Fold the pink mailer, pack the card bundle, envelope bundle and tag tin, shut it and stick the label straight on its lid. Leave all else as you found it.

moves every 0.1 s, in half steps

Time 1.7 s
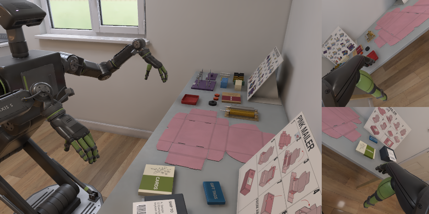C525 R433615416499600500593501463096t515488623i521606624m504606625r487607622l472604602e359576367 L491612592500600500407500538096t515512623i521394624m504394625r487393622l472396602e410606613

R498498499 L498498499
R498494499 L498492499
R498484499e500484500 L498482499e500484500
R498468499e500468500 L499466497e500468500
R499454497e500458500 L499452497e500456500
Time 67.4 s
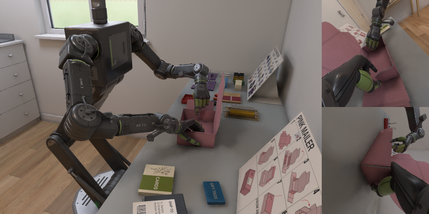C525 R538640468572569487523494597006t514536623i520556624m504558624r487561621l473559609e442583408 L545629523494598484504517599016t514475624i515432626m506456568r490460561l478460554e504602608

L497422505508512488500m500499504r500500504l500500502
L497420505507512490500m500500502r500500502l501500502
L497426505505510489500m500500502r500500502
L498454504504506493500m500500502
Lm500500502r500500501l500500501
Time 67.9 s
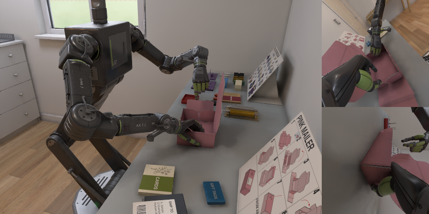C525 R538640468572569487523494597006t514537623i520556624m504558624r487561621l473559609e442583408 L544610524503599489514510598015t514474624i515432626m506456572r490460565l479461558e511595609

Ll500500501
Lm500501501
hold
hold
Lt501501500i500499500m500500501
Lt500509502i500489502m499499512r500501505l500501501
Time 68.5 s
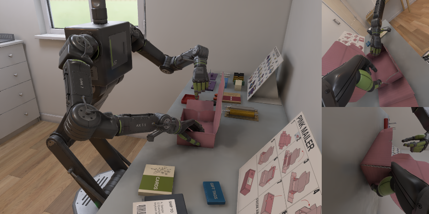C525 R538640468572569487523494597006t514537623i520556624m504558624r487561621l473559609e442583408 L544610524503599489514510598016t515474625i515431626m507457575r490460566l479461559e511595609

Lt500523502i501477502m498490532r499499525l502503513
Lt500532499i502472499m497462546r497474550l499491538
Lt501529496i504475496m498441536r498442548l493458547
Li505484497m500457518r499442527l491438528
Lm501476501r500460504l495447504
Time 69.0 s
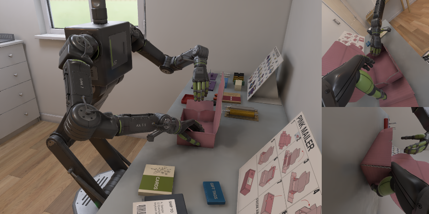C525 R538640468572569487523494597006t514537623i520556624m504558624r487561621l473559609e442583408 L544610524503599489514510598096t515511623i520394624m504402626r488405623l472413609e511595609

Lm500489499r500482498l499475494
Rt503512496 Ll500490496
Ll500496498
Lm500499500
L504500509t500487502i500507501m500508500r500507500l501505503
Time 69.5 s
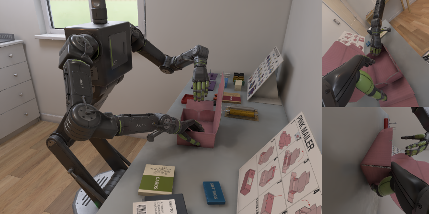C525 R538640468572569487523494597006t514537623i520556624m504558624r487561621l473559609e442583408 L544610524503599489515510598096t515512623i521396625m504394625r488394622l472396603e511595609

L513506547504502497500t500482502i500512501m500512500r500512500l501509505
L520512586507502495500t500484501m500512500r500512500e476488557
L522514603508502493500t500488500i500506498m500512500r500512500l500510504e469484567
L522514603506502492500t499487500i500506499m500512500r500512500l500512502
L522512598508502493500t499493500i500510500m500512500r500512500l500512501
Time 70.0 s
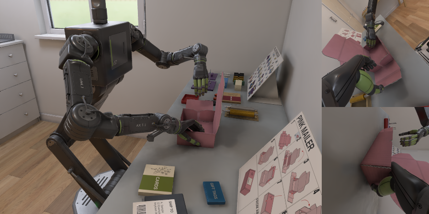C525 R538640468572568487523494597006t514537623i520557624m504558624r487561621l473559609e442583408 L549614548509599495517504599059t515488624i521412625m504415625r488414622l473416610e505591623

L522512594508502493500t500495500i500512500m500511500r500511500
L520512586508502493500t500497500i500505500m500505500r500505500
L518516576508502493500i500505500m500503500r500503500
L516528562505502494500t500497500i500502500
L513540542503502495500t501487498i500508499m500504499
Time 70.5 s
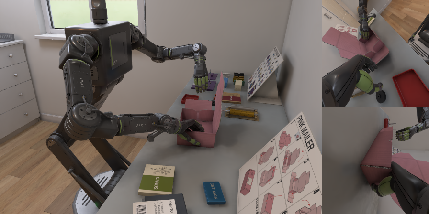C525 R538640468572568487523494597006t513537623i520557624m504558624r487561621l473560610e442583408 L554619570515599500518497598045t515483624i521423626m504423625r488422622l473420609e497585635

L504552518501502498500t501494499i500504499m500502499
L501558498497502501500t500503500i500499500m500500501
L499560488495500502500m500498501
L499552484493500501500
L496526471485504504500
